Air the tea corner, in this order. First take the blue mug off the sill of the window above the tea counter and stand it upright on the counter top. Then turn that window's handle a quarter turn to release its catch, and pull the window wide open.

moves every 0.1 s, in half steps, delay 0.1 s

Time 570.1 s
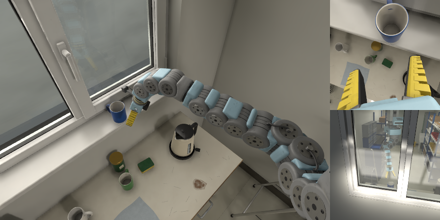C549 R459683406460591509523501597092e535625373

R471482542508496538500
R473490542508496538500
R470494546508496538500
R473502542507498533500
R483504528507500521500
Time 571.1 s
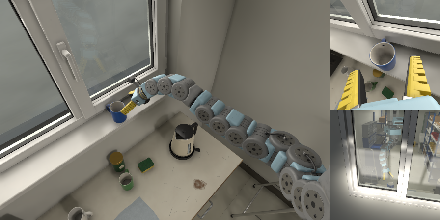C549 R451680419431571513519500598092e542641377

R478518501
R459536502
R455546503
R457544505
R463536506
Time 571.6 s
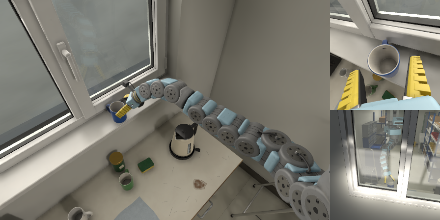C549 R442688420430571513518501598092e535642378

R471532504
R479526505
R481518505
hold
R496502501
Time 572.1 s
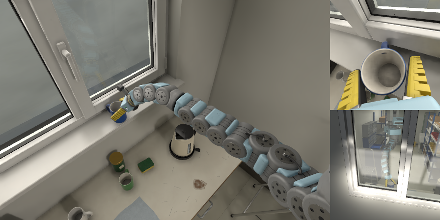C549 R435695421430571513519501598092e526644378

hold
hold
R502500498500500500460
R500500500500500500460
R500500500500500500460
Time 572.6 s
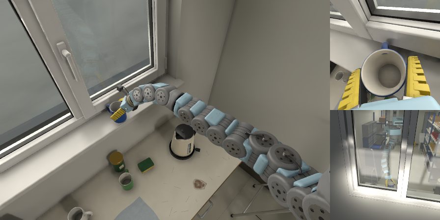C549 R435695421430571513519500598082e525644378

R500498500500500500490
R502494500500500500490
R508474499500500500490
R518454499500498500500
R539454496500492500500e543494507
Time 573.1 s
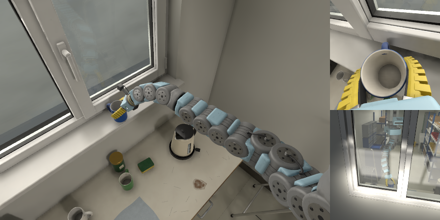C549 R437691420431571513519500598075e528642378

R560466491500490500500e560514503
R575482487500488502500e567538496
R579496484500486502500
R581508486498486502500
R572520481498488502500
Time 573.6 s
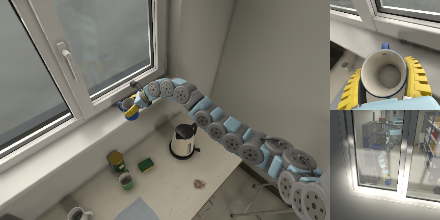C549 R455686417430571508510499600075e542648376

R561530475500490500500
R554534468500490500500e519542458
R543534470498490500500e516532462
R533536469498492498500e499532455
R529536468500494498500
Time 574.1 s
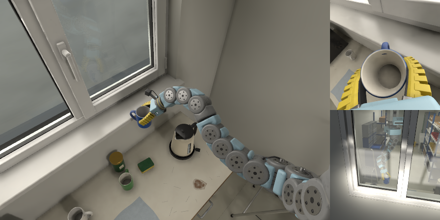C549 R470694410429570501501500600075e549662365

R530542462500494500500
R531550456500494500500
R530562448500494498500
R529568444498492498500
R525572441498494498500
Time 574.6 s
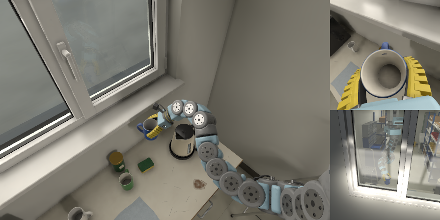C549 R480707398428570497496500600075e544672348

R524574439500494498500
R521578432500494498500e503582442
R521582430498494498500e511584441
R521582432500494498500e512562435
R517586430500494500500e510550435
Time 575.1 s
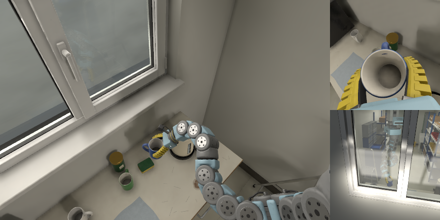C549 R486728381429570494491500600075e543689332

R518586436500496500500
R518588440500496498500
R517588444500496498500
R517590446500496498500
R518590452
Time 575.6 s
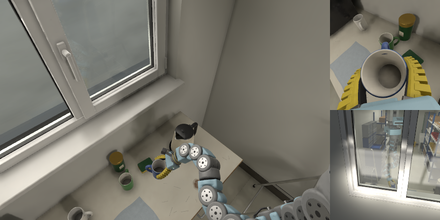C549 R491756362430570490486500599075e549707313

R515592458500498500500e519542469
R512596463500498500500
R512588474
R511574481502500498500
R506558491
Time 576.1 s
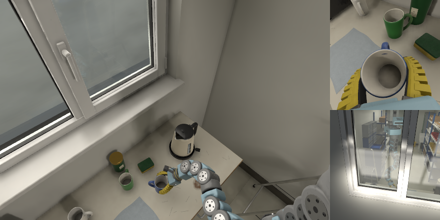C549 R493780353430570489484501599075e553717308

R503544496
R502530500
R504524501
R500514500
hold
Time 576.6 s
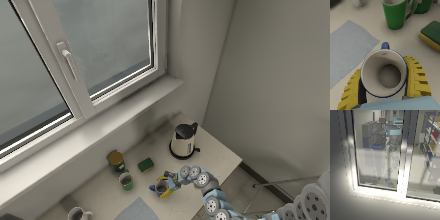C549 R494791352430571489485500599075e557723309

hold
R500502502500500500510
hold
hold
hold
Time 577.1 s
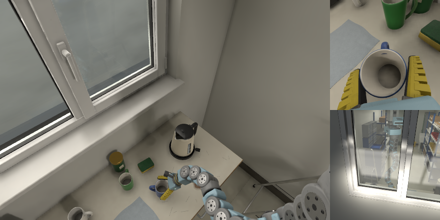C549 R494791352430571489485500599091e557723310

R504496501
R524476504
R545452507e504482485
R561438512e508478487
R561428512498498502500e513478496
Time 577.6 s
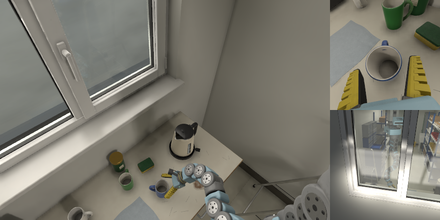C549 R503781354430571490485499599092e559720306

R529416509492496511500e506474513
R488404510486496522500e493468529
R462400510483496528500e484466536
R452402507483496528500e480466537
R446400506485496528500e478464535
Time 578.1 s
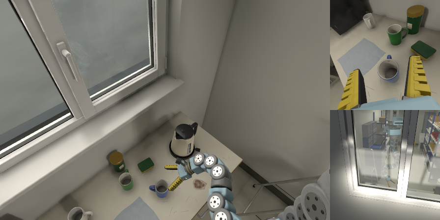C549 R503758356420558484484505599092e558713309

R446400506486496524500
R452402507489496519500e480466525
R456400507490498513500e493484521
R461400506493498507500e507504521
R462398508e509504530
